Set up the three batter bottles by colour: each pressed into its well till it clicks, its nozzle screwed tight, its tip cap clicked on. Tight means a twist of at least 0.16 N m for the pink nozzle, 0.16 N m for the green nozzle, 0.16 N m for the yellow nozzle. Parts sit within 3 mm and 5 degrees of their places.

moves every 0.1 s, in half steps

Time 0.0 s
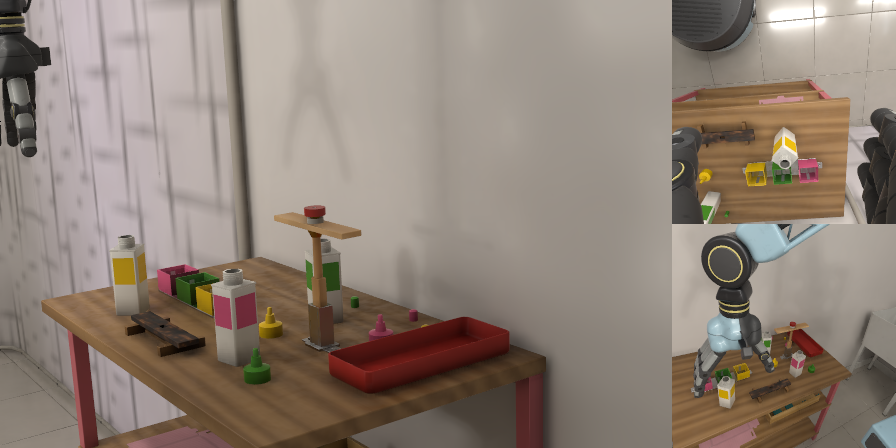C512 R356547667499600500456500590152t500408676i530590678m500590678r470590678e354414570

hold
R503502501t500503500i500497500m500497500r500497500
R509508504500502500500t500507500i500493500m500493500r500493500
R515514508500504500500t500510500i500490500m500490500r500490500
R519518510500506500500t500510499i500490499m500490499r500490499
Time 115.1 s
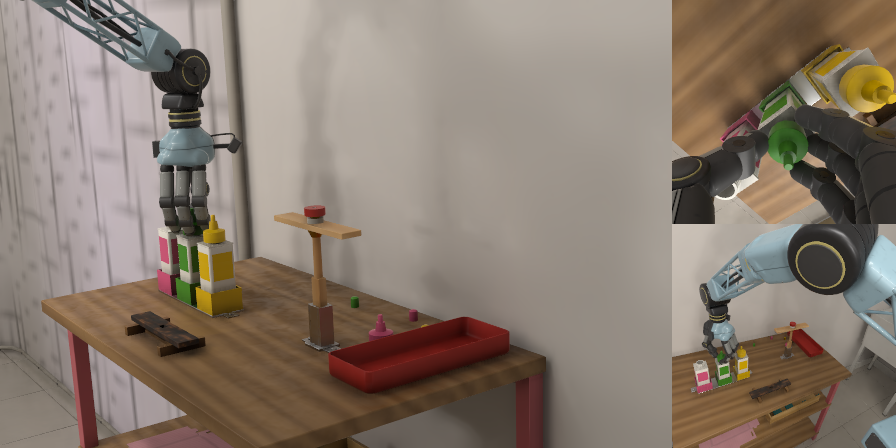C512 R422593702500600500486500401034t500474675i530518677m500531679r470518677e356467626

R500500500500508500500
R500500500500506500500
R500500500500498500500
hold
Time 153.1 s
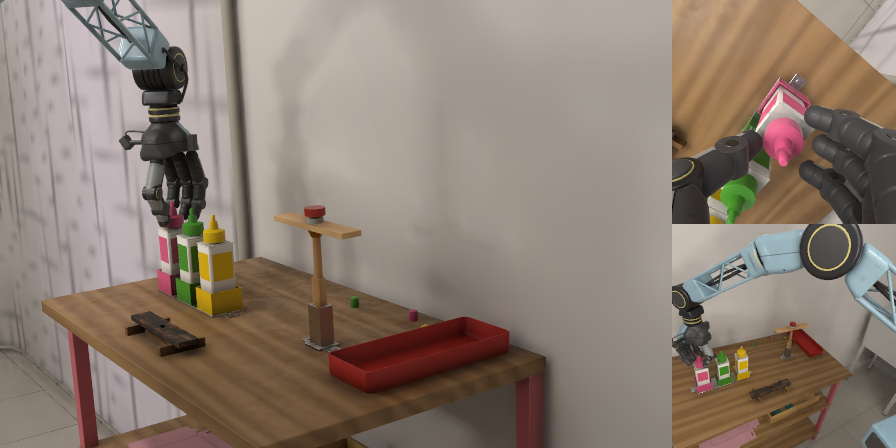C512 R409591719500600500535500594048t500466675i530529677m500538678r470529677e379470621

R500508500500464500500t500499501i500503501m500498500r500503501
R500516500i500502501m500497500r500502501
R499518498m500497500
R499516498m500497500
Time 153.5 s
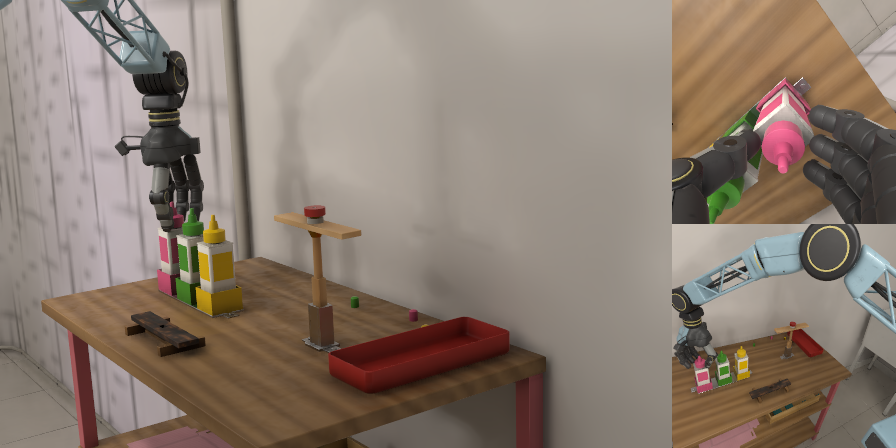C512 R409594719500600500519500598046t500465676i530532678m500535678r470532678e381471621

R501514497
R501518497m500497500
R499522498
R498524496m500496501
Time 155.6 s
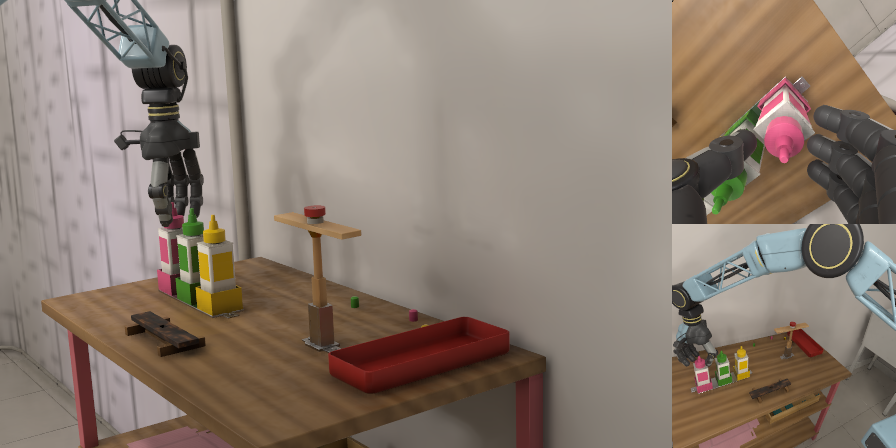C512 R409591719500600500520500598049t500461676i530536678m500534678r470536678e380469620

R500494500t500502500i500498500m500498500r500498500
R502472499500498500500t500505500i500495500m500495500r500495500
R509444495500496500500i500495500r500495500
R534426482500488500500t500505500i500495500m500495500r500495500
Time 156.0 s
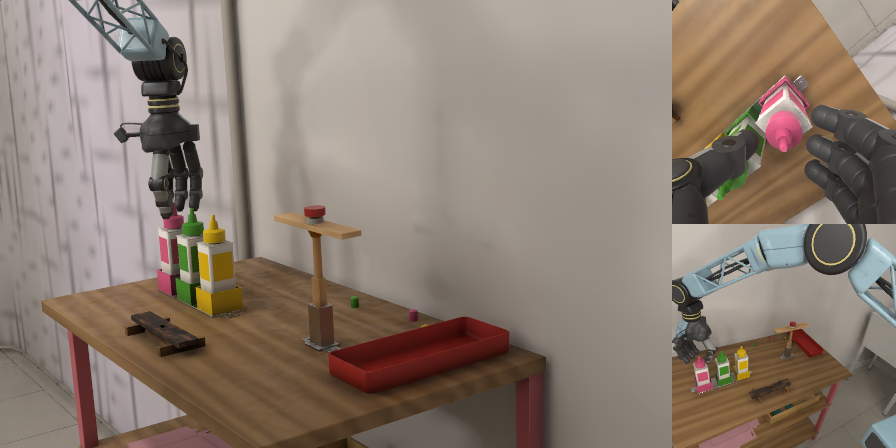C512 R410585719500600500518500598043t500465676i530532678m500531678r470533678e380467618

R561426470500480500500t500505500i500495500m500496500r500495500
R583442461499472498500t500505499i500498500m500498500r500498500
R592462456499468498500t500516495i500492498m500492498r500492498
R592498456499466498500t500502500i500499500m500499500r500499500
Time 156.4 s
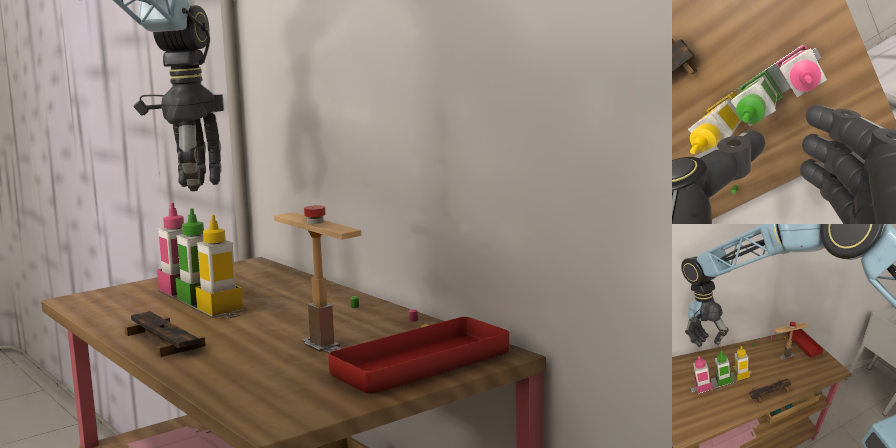C512 R425573712501600500500500600032t500472675i530528678m500527678r470528678e388460611

R592530456499464498500t500508498i500495499m500495499r500495499
R587550459499462498500t500494502i500502501m500503501r500502501
R583550461500460500500
R579550461500462500500t500495502
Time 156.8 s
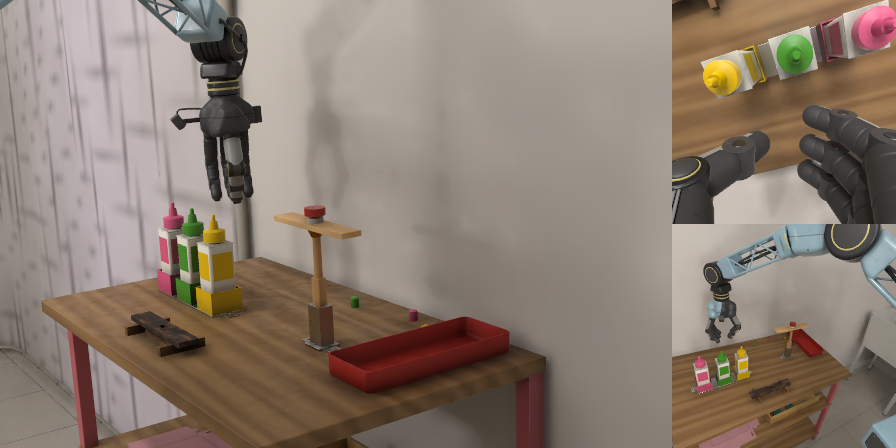C512 R444581703502600500472500596030t500473675i530526678m500526678r470526678e400464606

R579552461501462497500
R577550462501462497500
R577550462501460497500
R581550461501462497500
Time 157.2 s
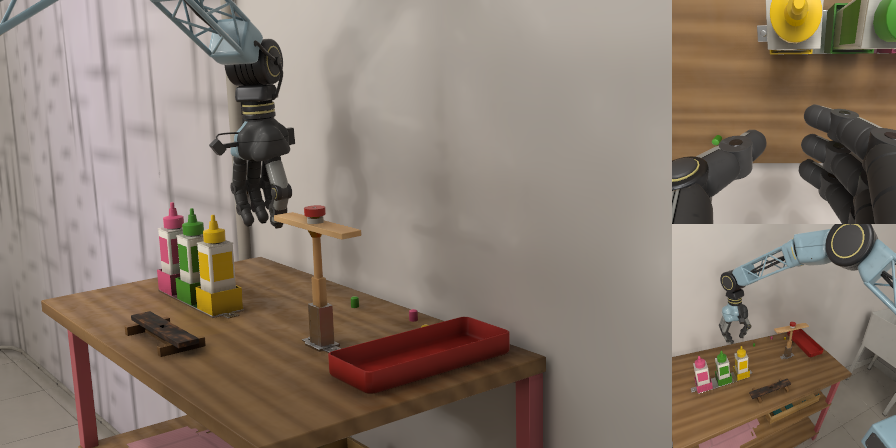C512 R460591695503600502446500584033t500470676i530527678m500527678r470527678e411471602

R585554460502462499500
R587554459502462499500
R588556456502464499500
R589556458501468497500
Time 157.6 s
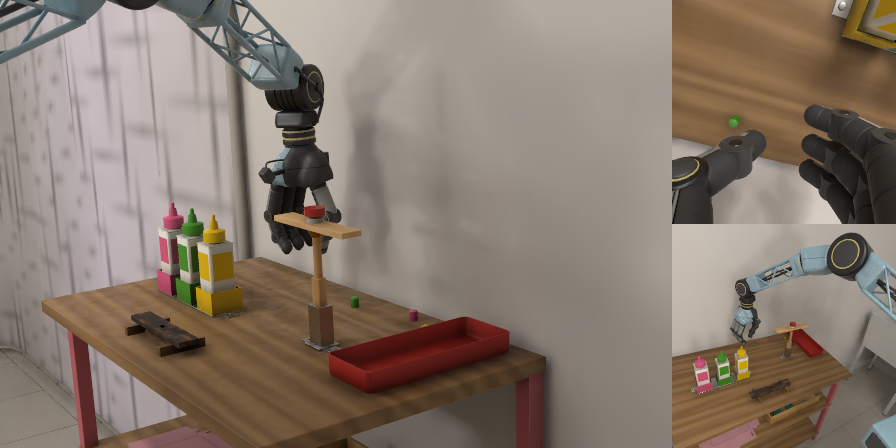C512 R478603687503600503425500567033t500470676i530527678m500527678r470527678e423481596

R587556459501472497500
R575548463502478499500
R559538471502484499500
R532520483
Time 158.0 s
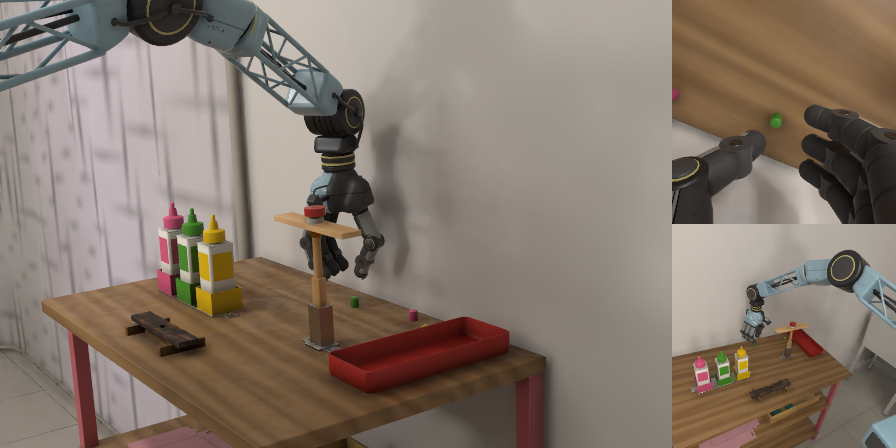C512 R494613679503600504415500553033t500470676i530527678m500527678r470527678e432493591

R509508495
R500498500
R500498500500500500500
hold
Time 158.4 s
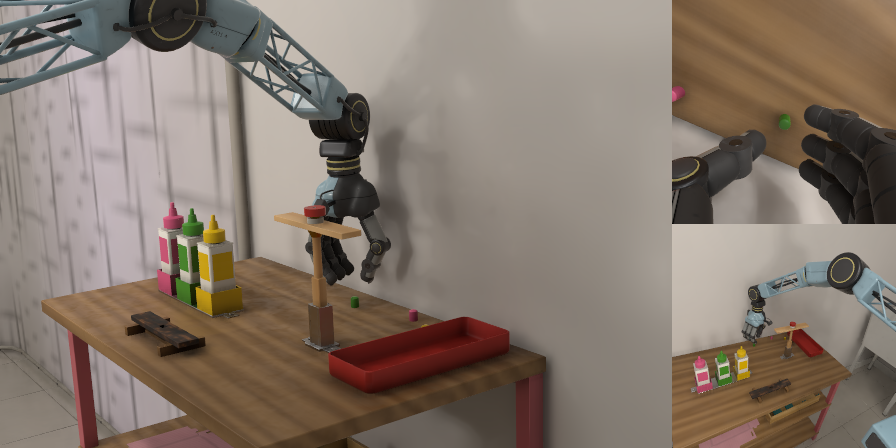C512 R495614679503600505415500552033t500470676i530527678m500527678r470527678e432494591

hold
R499512498
R500528500
R500542500
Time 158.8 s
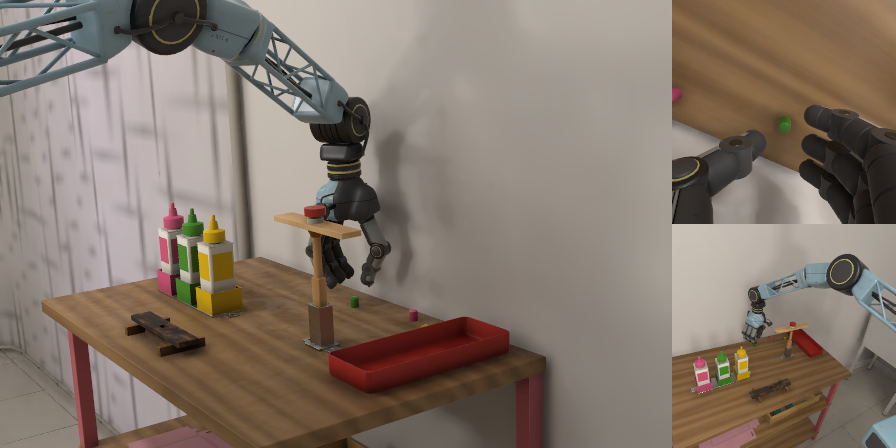C512 R495617679503600505415500552033t500470676i530527678m500527678r470527678e433496592

R501544502t500502500i500498500m500499500r500498500
R503534501i500499500r500499500
R500526500t500505499i500498500m500498500r500498500
R500518500t500502500m500498500r500498500
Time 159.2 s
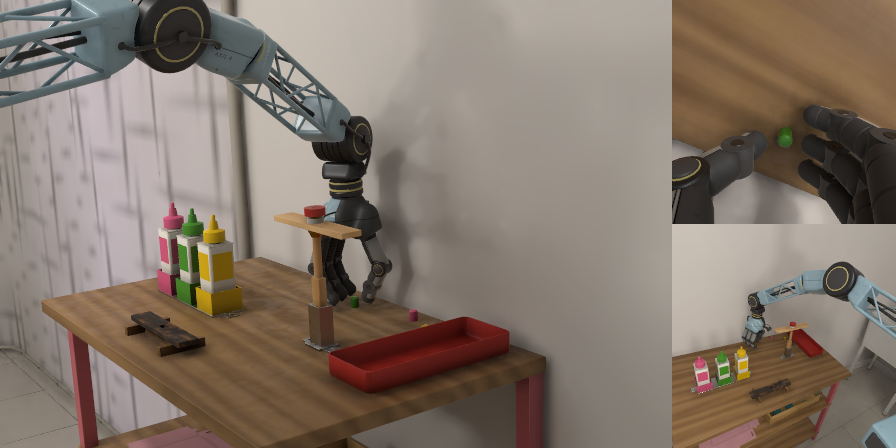C512 R496624679503600505415500552030t500472676i530526678m500526678r470526678e433501593

R500512500t500503499m500499500
Rt500499500i500499500m500499500
Rt500499500
Rt500501500i500499500m500499500r500498500
Rt500505500i500495500m500496500r500495500
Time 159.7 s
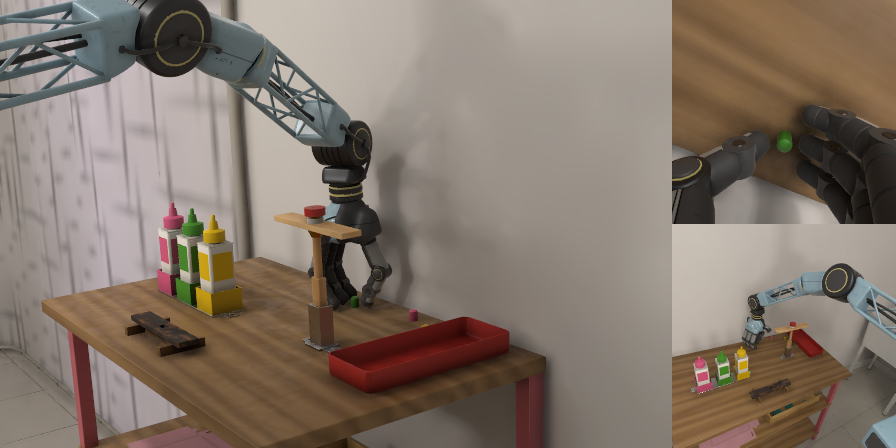C512 R496626679503600505415500552027t500474675i530525678m500525678r470524678e433502593

Rt500508500i500492500m500492500r500492500
Rt500510500i500489500m500490500r500494500
Rt500504500i500495500m500495500r500495500
Rt500504500i500495500m500495500r500495500
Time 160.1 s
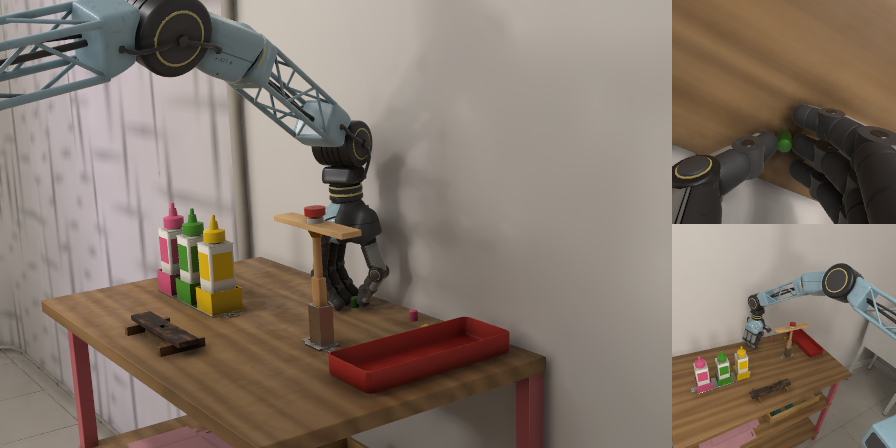C512 R496626679503600505415500552012t500482676i530516678m500517678r470517678e433502593

Rt500501500i500501500m500499500r500499500
Rt500504498i500499499m500498499r500499499
hold
Rt500505498i500498499m500496498r500498499
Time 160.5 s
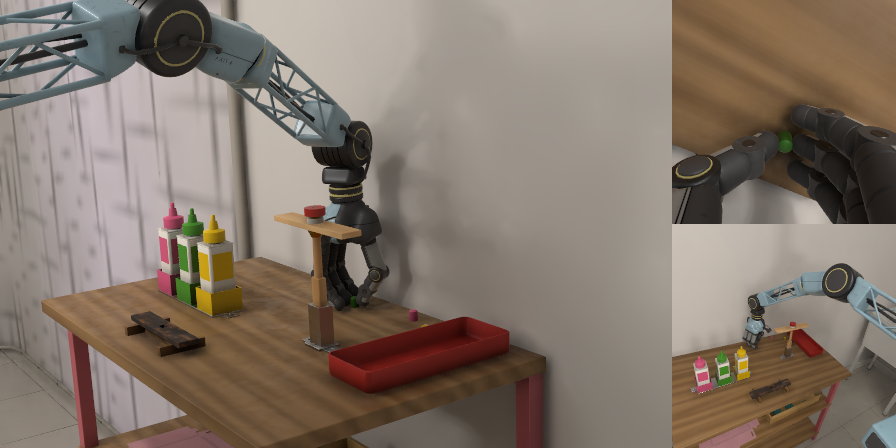C512 R496626679503600505415500552011t500483675i530515677m500518678r470515677e433502593

Ri500498500m500495499
Rt500503500
hold
R498496501
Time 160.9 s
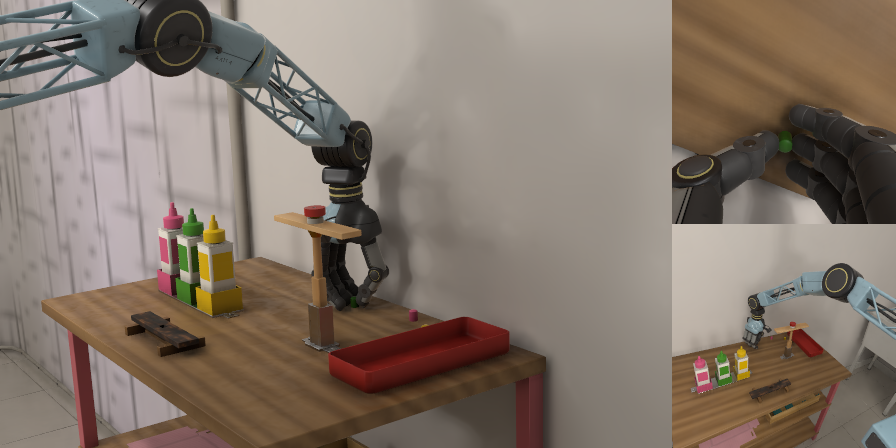C512 R496626679503600505415500552010t500483676i530513677m500517678r470513677e433502593

R494472501500496500500
R486446503500492500500
R465422507500484500500
R442418515500476500500
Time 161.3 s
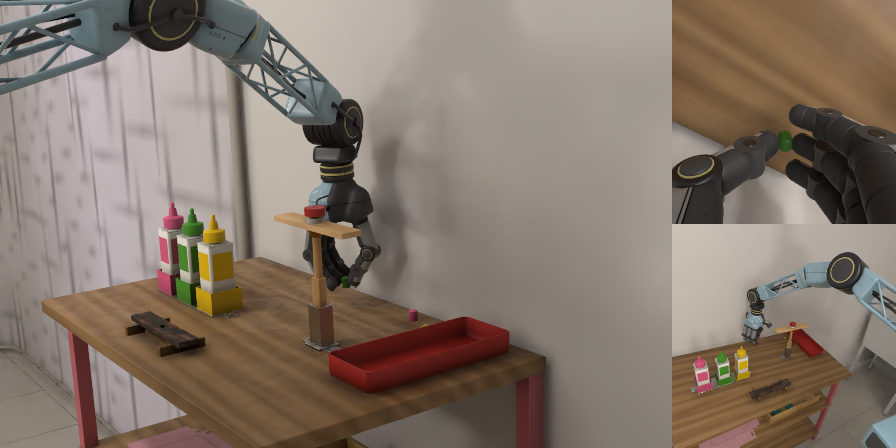C512 R491614680503600505411500545010t500483676i530513677m500517679r470513677e432494592

R426420523500468500500
R422424523498464501500
R424428522498462501500
R428430522498462501500
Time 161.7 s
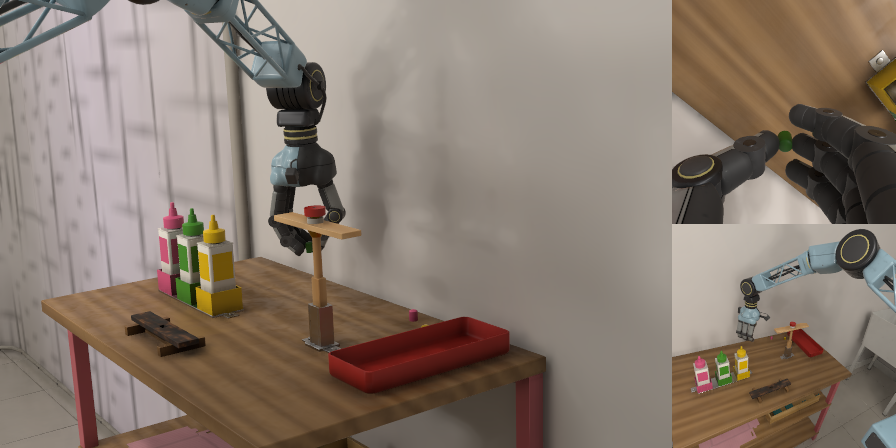C512 R475598685502600506402501520010t500483676i530513677m500517679r470513677e426478590

R430432521498462501500
R432434520499462503500
R430440521499462503500
R430444521500462500500
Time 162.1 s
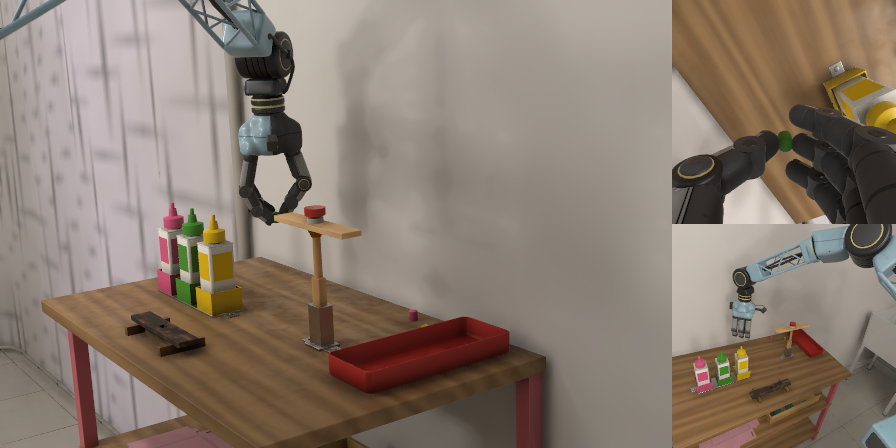C512 R460585689500600506400501492010t500483676i530513677m500517679r470513677e421467588

R420452524500462500500
R414458525498462501500
R410462527499462503500
R405462530499462503500
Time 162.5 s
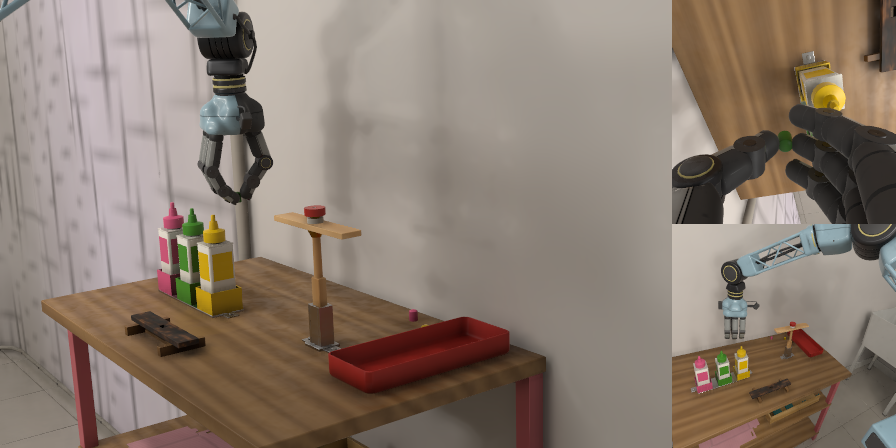C512 R442576695499600505406500465010t500483676i530513677m500517679r470513677e416461589

R402460529500464500500
R402466529500468500500
R423494525498476501500
R450522517498484501500
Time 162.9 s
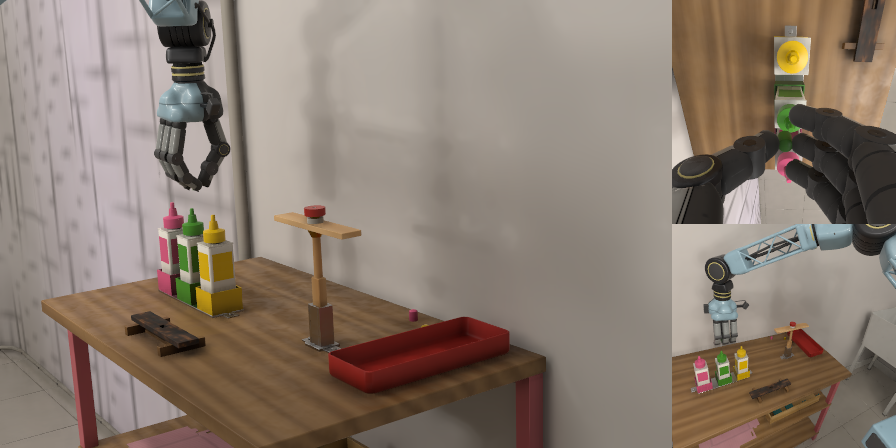C512 R424572700498600504416501446010t500483676i530513677m500517679r470513677e410457591

R478524509
R492508502501498502500
Rm500494498r500499500
hold
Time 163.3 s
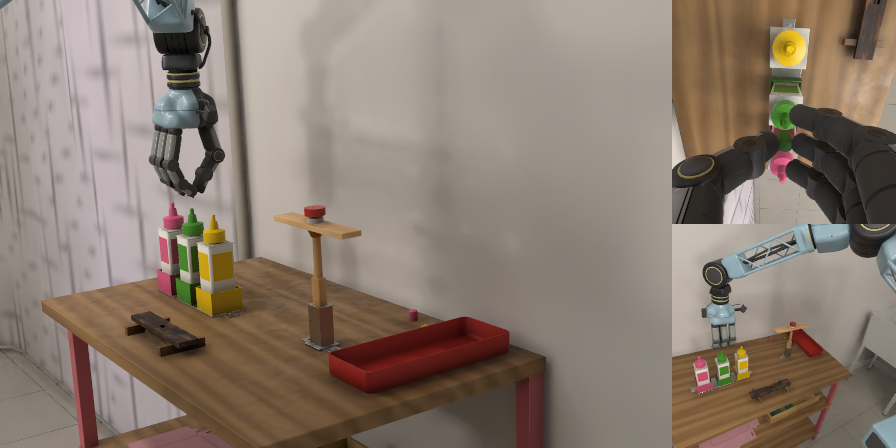C512 R422574701497600504417500445010t500483676i530513677m500517679r470513677e410458593

R500502500
R500504500496500502500
R500508500493500504500
R501510502492500506500
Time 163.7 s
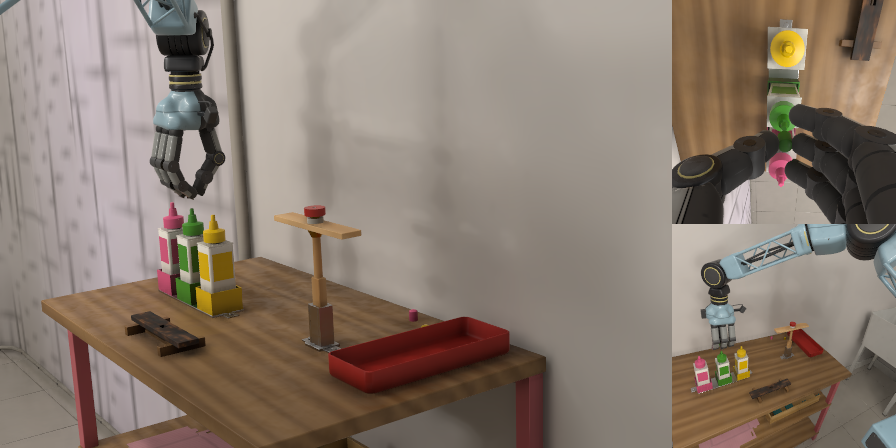C512 R422576701495600501417497445010t500483676i530513677m500517679r470512677e410460594

R501510502492500506500
R500510500
R501510502
R500510500
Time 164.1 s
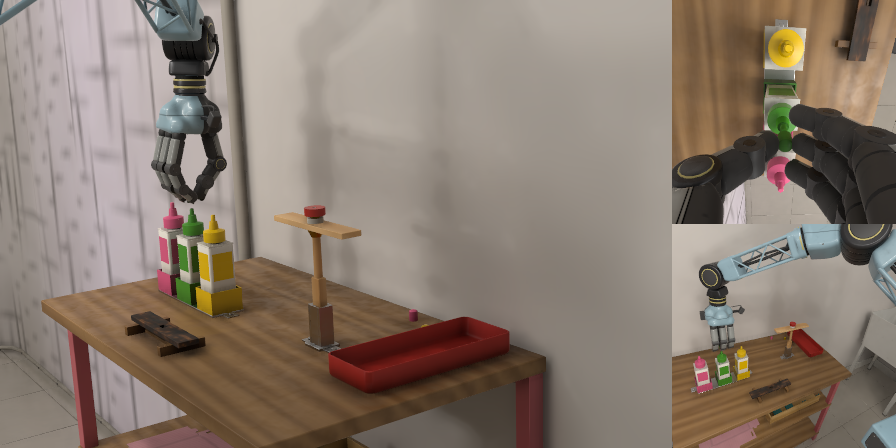C512 R422578701493600498417493445010t500483676i530513677m500517679r470512677e411464596

R499510498
R499510498
R500510500
R500508500
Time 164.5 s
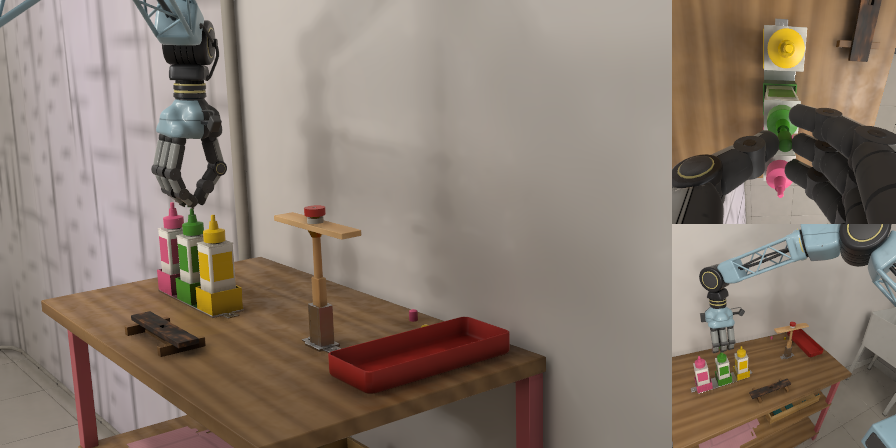C512 R422580701493600498417493445010t500483676i530513677m500517679r470512677e411465597

R500506500
R500504500
hold
R500502500
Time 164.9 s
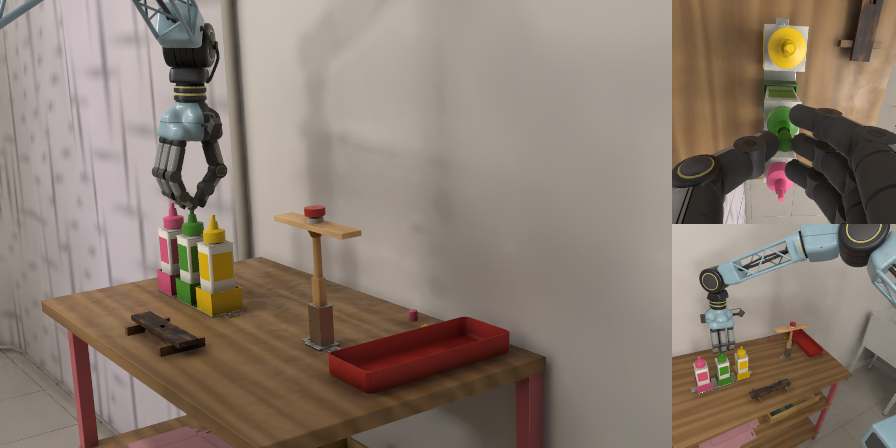C512 R422581701493600499417493445010t500483676i530513677m500517679r470512677e411465597

R499502498
R499504498
R500504500
R500504500
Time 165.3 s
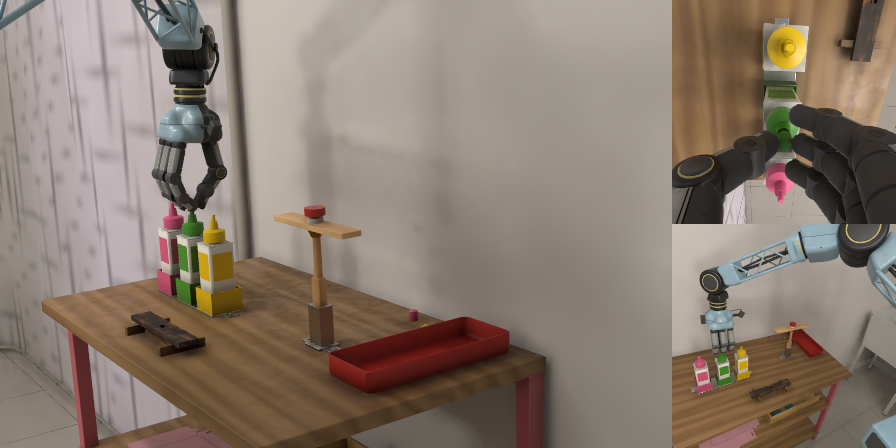C512 R422582701493600499417493445010t500483676i530513677m500517679r470512677e411466597

R500504500
R502506499
R502506499
R499506498
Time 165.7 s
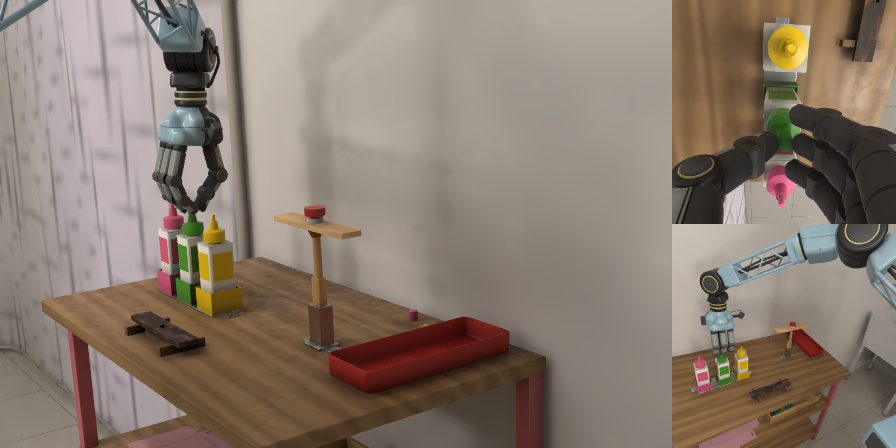C512 R422583701493600499417493445010t500483676i530513677m500517679r470512677e412466598

R499504498
hold
hold
Rt500502499m500497499
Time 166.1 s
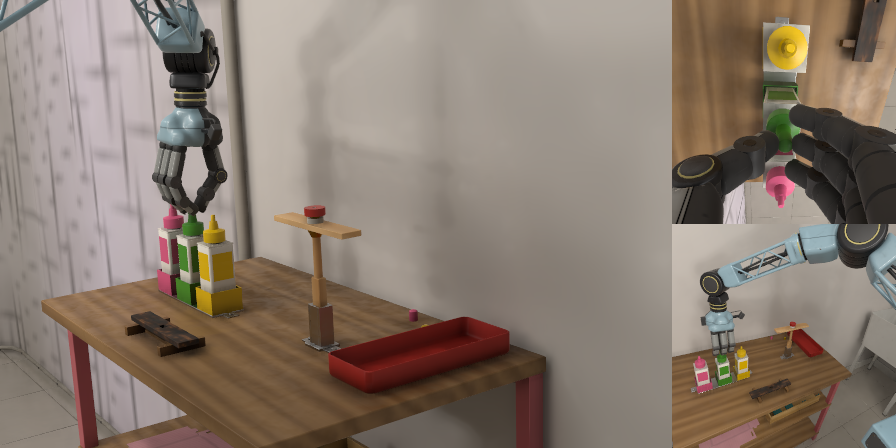C512 R422583701493600499417493445010t500483676i530513677m500517679r470512677e412466598

Rt500499500m500499500
Ri500501500m500501500r500501500
Rt500499500
Rt500499500i500502500m500501500r500502500
Rt500498500i500502500m500502500r500502500
R500500500t500494500i500506500m500505500r500506500
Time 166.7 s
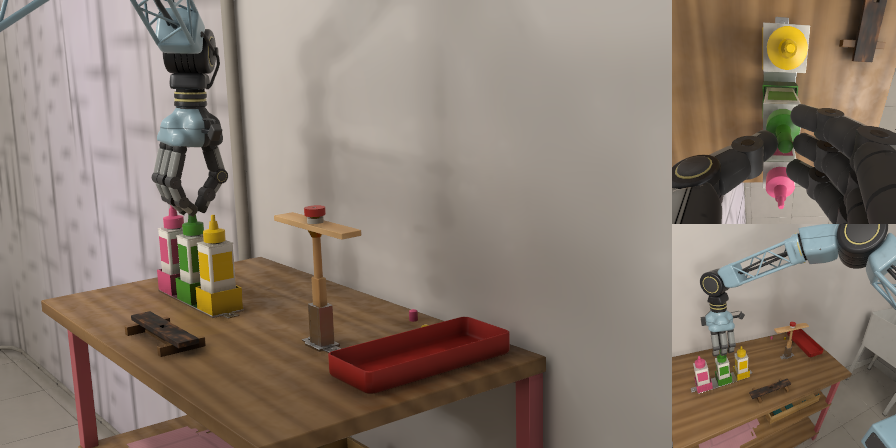C512 R422583701493600499417493445015t500481676i530515677m500519679r470514677e412466598

Rt500491500i500509501m500508500r500510501
Rt500489500i500512501m500509499r500512501
Rt500488500i500513501m500510500r500513501
Rt500490500i500511500m500508499r500511500
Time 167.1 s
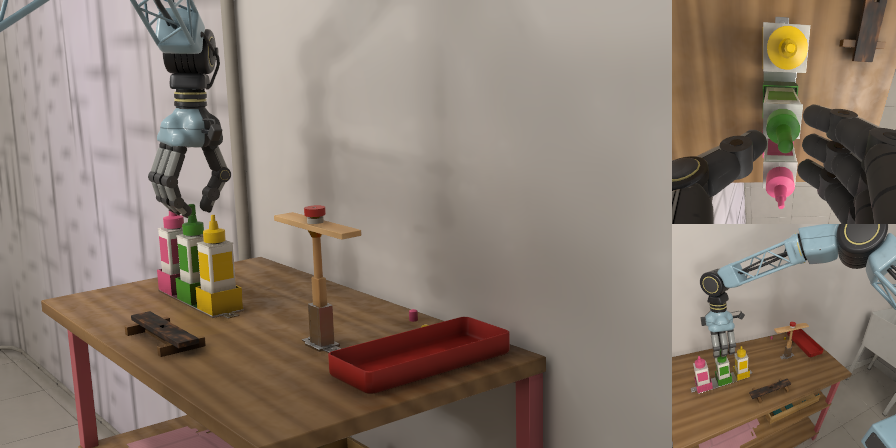C512 R422584701493600499417493445037t500469676i530528678m500530678r470528678e412466598

Rm500505500
Rr500504500
hold
R499502498499500498500t500497500i500503500m500503500r500503500
R497508499502500495500t500494500i500506500m500506500r500506500
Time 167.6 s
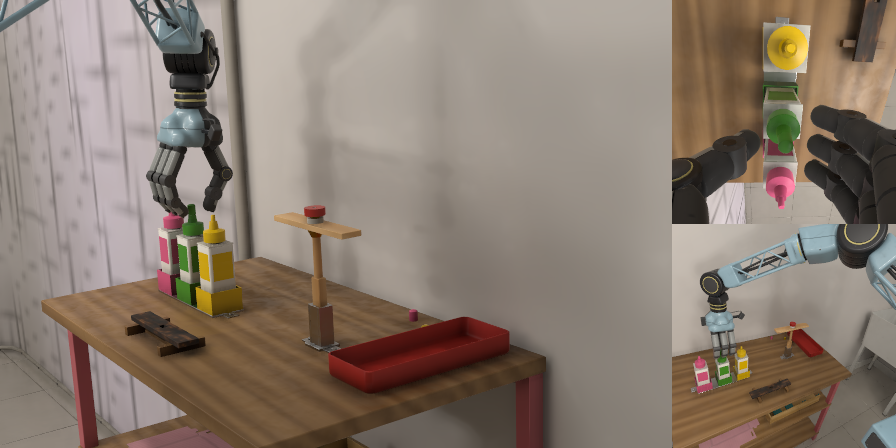C512 R422584701494600498417494445045t500464676i530534678m500533678r470534678e412466598

R496514497503500492500t500491500i500509500m500509500r500509500
R496518497503500489500
R496530497
R498544501
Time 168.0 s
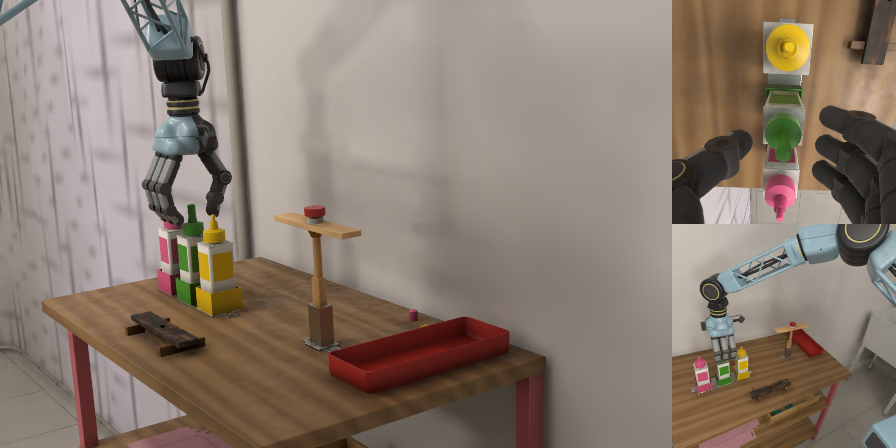C512 R421588701499600500417500445061t500457676i530542678m500541678r470542678e409465599

R502558499
R500566500
R497566499501498497500
R499560498
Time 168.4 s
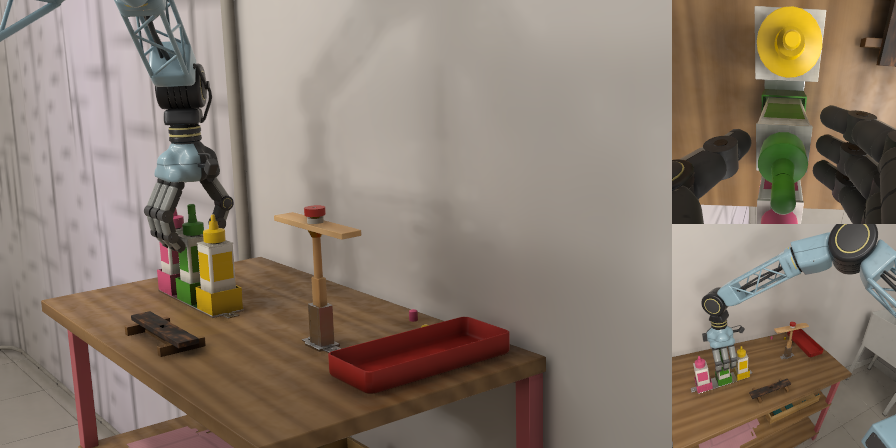C512 R421601701500600500417500444063t500456676i530542678m500542678r470542678e411472602

R500548500
R502536499
R500524500
R499516498
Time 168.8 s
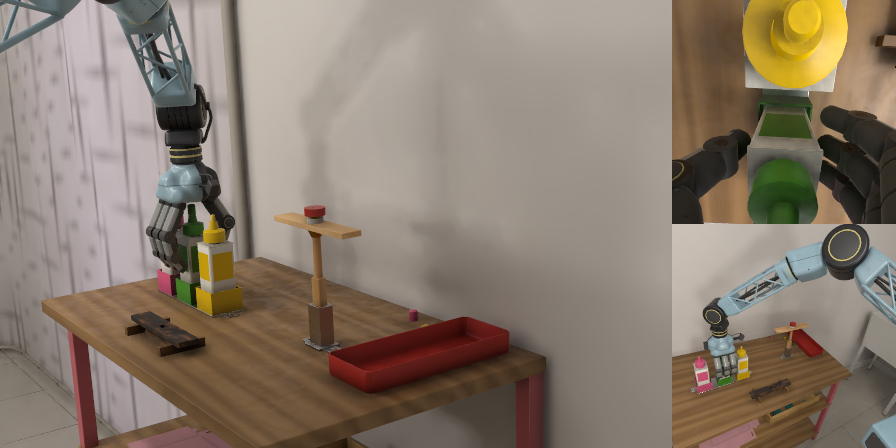C512 R421609701500600500417500444063t500456676i530542678m500542678r470542678e411476605

R499512498
R502510499
R500510500
R499512498
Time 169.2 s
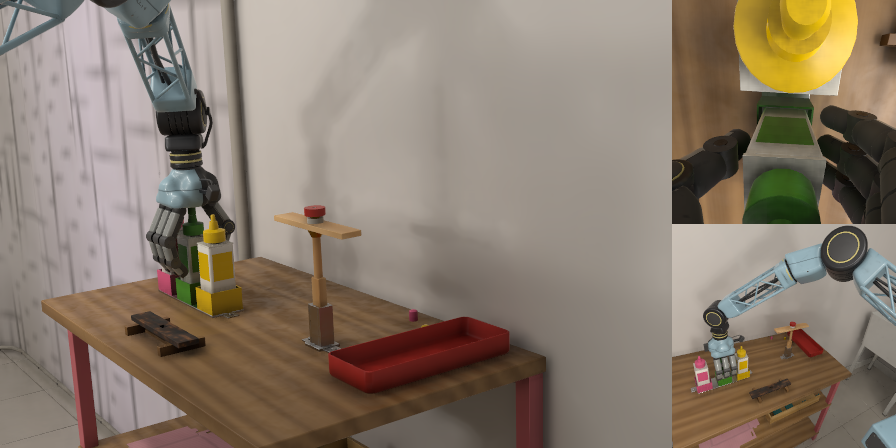C512 R421611701501600500417501444063t500456676i530542678m500542678r470542678e411477605

R501518497
R501522497
R501522497
R500522496
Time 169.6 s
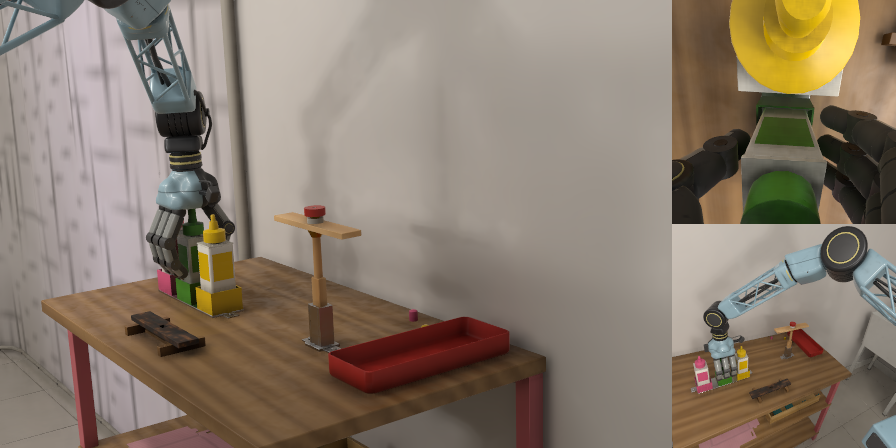C512 R421612701501600501417501444063t500456676i530542678m500542678r470542678e411478605

hold
hold
R499514498
R499506498
R499500498
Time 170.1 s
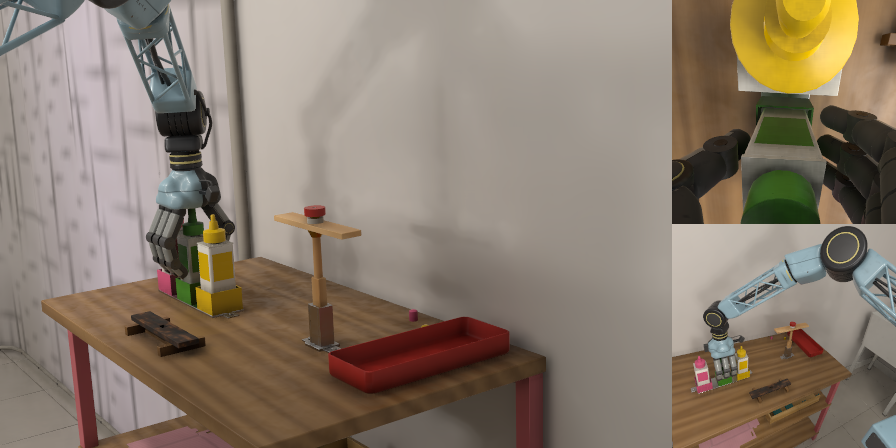C512 R421611701501600500417501444063t500456676i530542678m500542678r470542678e411478605

R501498497
R502498499
hold
hold
R500472500
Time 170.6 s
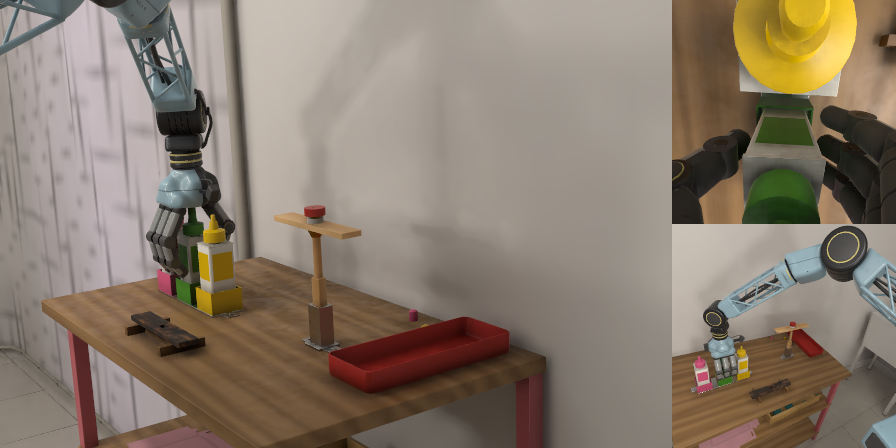C512 R421611701501600500417501444063t500456676i530542678m500542678r470542678e411477605

R500444500
R499414498
R499402498t500502500i500498500m500498500r500498500
R500392500500502500500t500505500i500495500m500495500r500495500
